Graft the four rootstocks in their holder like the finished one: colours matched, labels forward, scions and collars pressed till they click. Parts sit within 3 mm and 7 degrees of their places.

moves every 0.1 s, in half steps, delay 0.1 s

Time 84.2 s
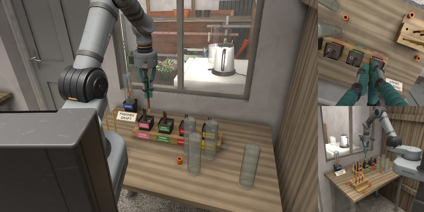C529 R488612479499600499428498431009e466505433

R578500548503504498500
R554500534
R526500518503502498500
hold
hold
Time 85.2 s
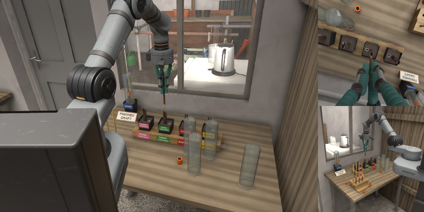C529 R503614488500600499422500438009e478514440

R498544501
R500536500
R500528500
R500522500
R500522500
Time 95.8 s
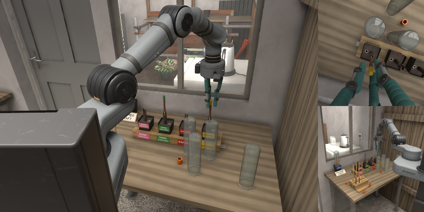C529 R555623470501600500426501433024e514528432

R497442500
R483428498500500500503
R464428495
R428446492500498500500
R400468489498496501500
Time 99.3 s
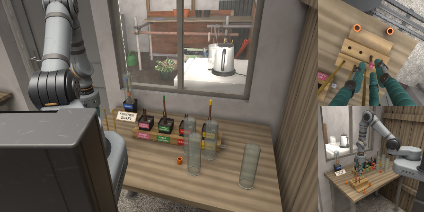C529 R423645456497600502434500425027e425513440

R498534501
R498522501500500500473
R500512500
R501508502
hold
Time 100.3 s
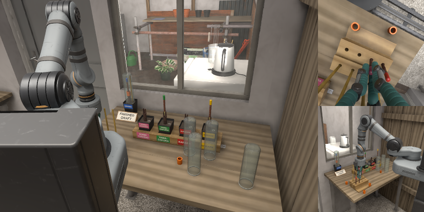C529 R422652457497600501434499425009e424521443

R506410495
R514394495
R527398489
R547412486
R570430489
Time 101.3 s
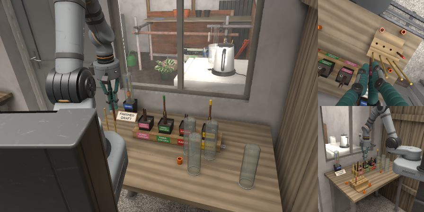C529 R451613460498600501433500425009e444495420

R570492603499504498500
R562496609
R561498612503502498500
R564500605503502498500
R557500580
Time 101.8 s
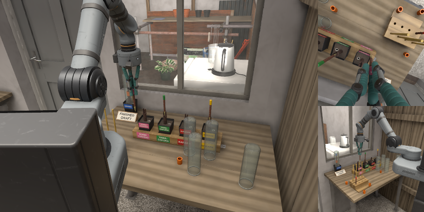C529 R469611487499600499431499427009e457506437

R543500553504502499500
R522498526
R506498508
hold
hold
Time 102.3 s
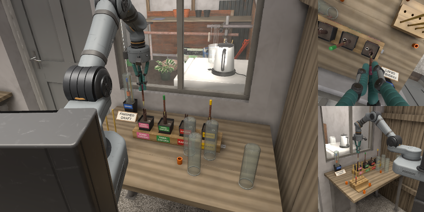C529 R477612497500600500431500428009e464514445

hold
hold
R500516500
R500534500499500498500
R500544500
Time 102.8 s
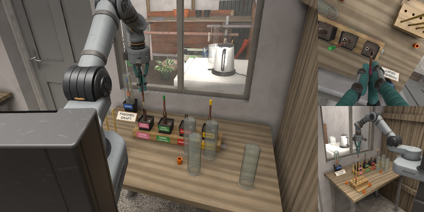C529 R477614497500600500431500428009e464514445

R500542503
R500536500
R502528499
R500522500
R500522500
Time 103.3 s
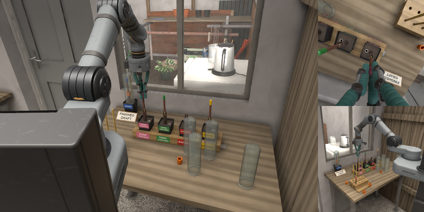C529 R477623497501600500431501428009e464519448

hold
hold
R500512500
R502504499498500501515
R502502499
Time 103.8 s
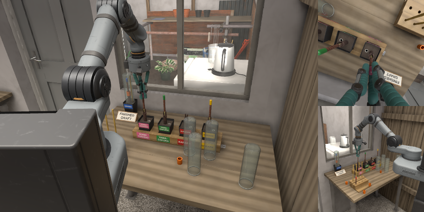C529 R477623497501600500431501428008e464519448

hold
R500498500
hold
hold
R500496500
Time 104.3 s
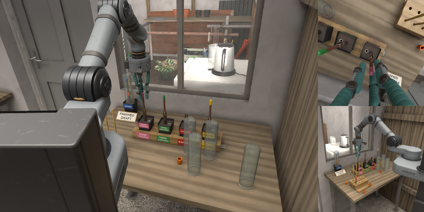C529 R477623497500600500431500428024e464519448

R500472500
R496444498
R483432491500500500503
R466434479
R435454462
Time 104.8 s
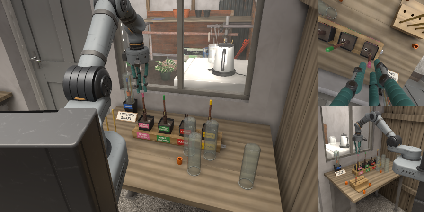C529 R475611496500600500431500428025e463513444

R410472449498498501500
R396490441500496503500
R394502438
R393506434500498503500
R391506435e430476456
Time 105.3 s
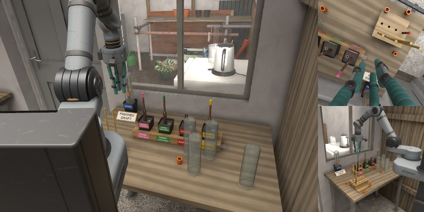C529 R450607481499600501432500427027e448501432

R391508435500498503500e428480457
R393510437500496503500e434484460
R401520440e442490471
R411534447498498501500
R435556462
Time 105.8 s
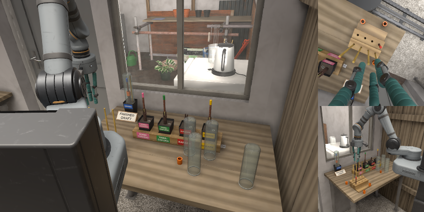C529 R421610464498600502434500425027e430496421

R459576476500498503500
R481600489
R496610498
R501592502
R503564500
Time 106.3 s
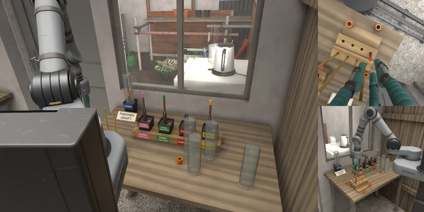C529 R413634460497600501434499424027e421505432

R503532500
hold
hold
hold
hold
hold
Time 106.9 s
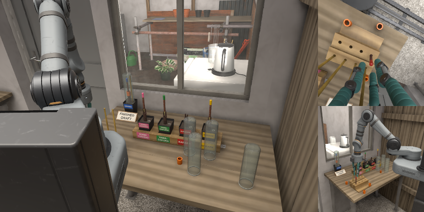C529 R413640460496600502434499424027e420511438

R498500501
hold
hold
hold
R498516501499500498500
R498532501
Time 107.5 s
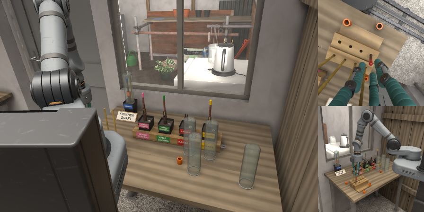C529 R413641460497600502434499424027e420511438

R498540501
R500540503
R500534500
R500526500500500500473
R498514501
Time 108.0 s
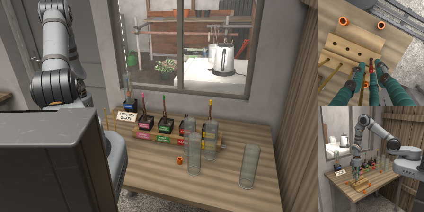C529 R413651460497600501435499424027e418519444

R498506501
hold
hold
hold
hold
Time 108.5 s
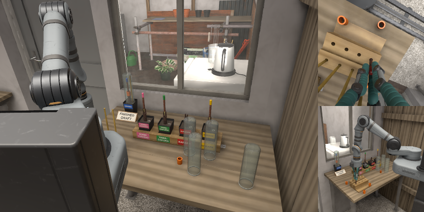C529 R413652460497600501434499424009e417521445

hold
R502470499
R503438500
R506410498
R512394496
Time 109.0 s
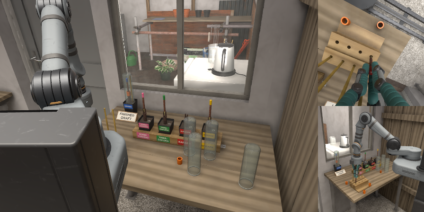C529 R413643460497600501434499424009e419515441

R528398494
R549412492499498498500
R574430491
R591442490497498500500
R609454491497496500500
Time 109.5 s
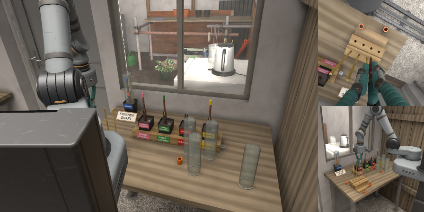C529 R425619459497600502435500424009e429498425

R621464492498494497500
R627476498
R628484502499496498500
R627492508499494498500e569504504
R628496515500494497500
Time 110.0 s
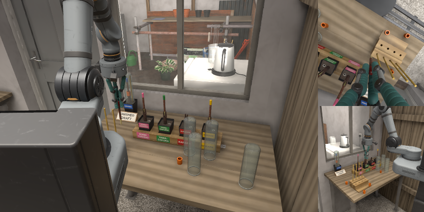C529 R458612458497600501439499421009e450493419

R626498519500496497500
R627500523500496497500
R625502530500496497500
R624500536500494497500
R620500541500494497500
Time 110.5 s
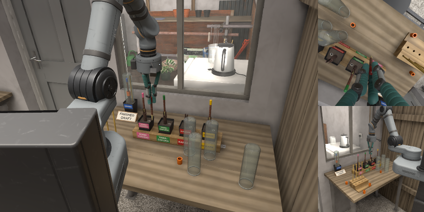C529 R492611464498600500443499418009e471498424

R618500545500496497500
R616500549502496499500
R610500551503496498500
R587502544503496498500
R559500533
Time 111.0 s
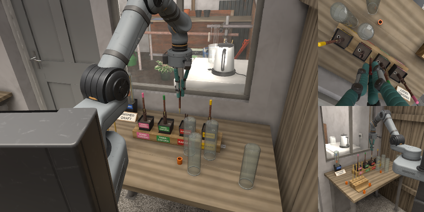C529 R523612476499600499446499416009e492510432

R528498519
R508498507
hold
R500500500
R501502502
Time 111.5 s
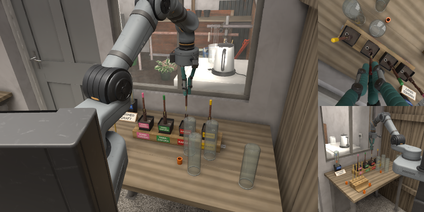C529 R529612479500600500447500415009e497515434

R501516502499498498500
R500532500
R497542500
R500544500
R500538500
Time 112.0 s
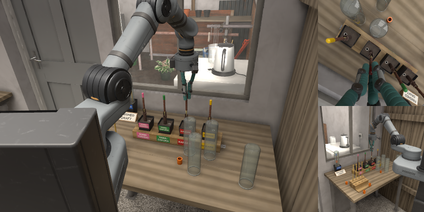C529 R529619479501600499448500415009e498517436

R500528500
R500522500
R500522500
hold
hold
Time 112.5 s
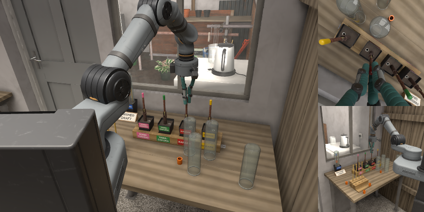C529 R529623479501600501448501415009e499520437

R500512500
R500504500498500501515
R500502500
hold
hold
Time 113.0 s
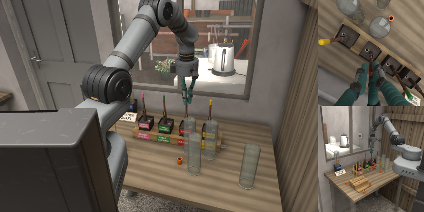C529 R529623479500600500448500415016e499520437

hold
hold
R500494500
R500470500
R496444498500500500516
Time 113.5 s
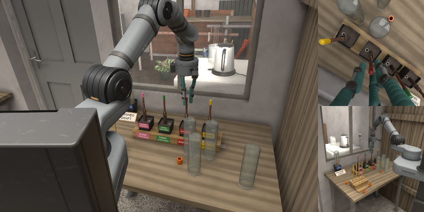C529 R529622479500600500448500415024e499520437

R485434494
R470442488500498500500
R443468479500496500500
R418498470497496500500
R401524463497496500500
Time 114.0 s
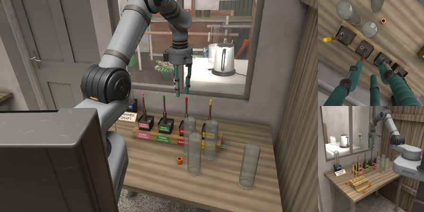C529 R520609476501600500449501414040e492509432

R391540461498494501500
R388548457498494501500
R390548456498494501500
R388548457498494501500
R388548457500494500500
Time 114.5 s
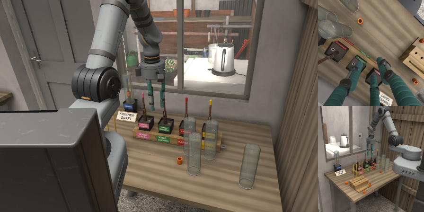C529 R490620465501600500454500411040e475502430

R388548457500496500500
R388548457498496501500
R388548457498494501500
R390548459500494503500
R397546461500494503500e419526523
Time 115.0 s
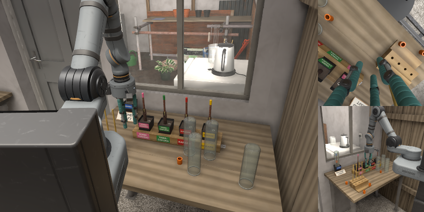C529 R460634453501600500458500409040e457503434

R403542464500494500500e413532512
R403540464500496500500e411534496
R406538464500496500500
R408540463500496500500
R401544460500494500500
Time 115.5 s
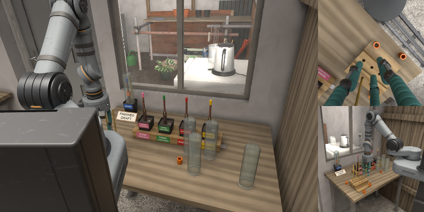C529 R434645444500600500462500407040e434512435

R397550461500494500500
R401560463500494500500
R415566469
R446562479
R474548490501498502500
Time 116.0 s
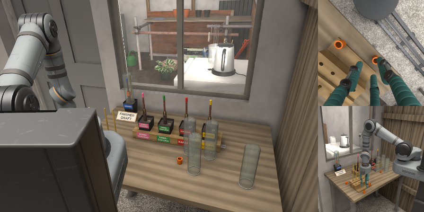C529 R409661435501600500466500406040e410527426

R492524496
hold
R500500500
hold
R500506500
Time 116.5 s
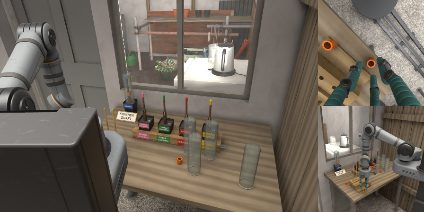C529 R407666434500600500466500406040e407533425

R498524501
R498540501
R497540500
R500530500500500500460
R500518500
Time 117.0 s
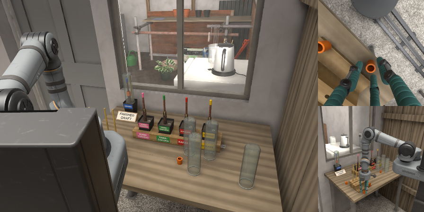C529 R407674434500600500467500406040e407540425

hold
hold
hold
hold
hold
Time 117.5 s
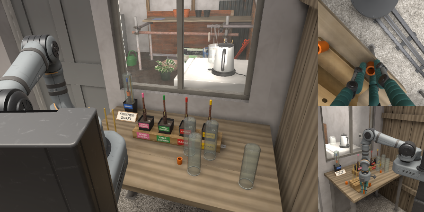C529 R407675434500600500467500406022e407543425

hold
R508474504
R522446508
R549426518
R574420526
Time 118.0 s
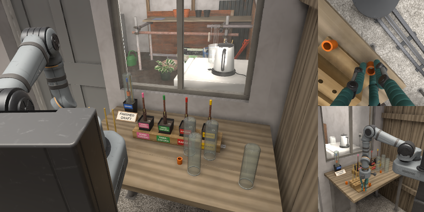C529 R410667435500600500467500406022e409537426

R591426533
R601434536
R601442536
R597450534
R579462527
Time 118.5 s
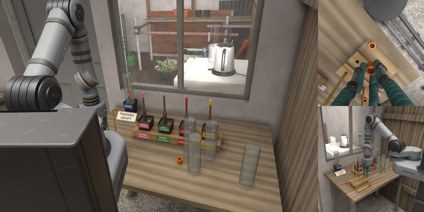C529 R434649444500600500467500406022e430518435

R556476520
R542482515
R538482513
R538482513
R545480516500500500500
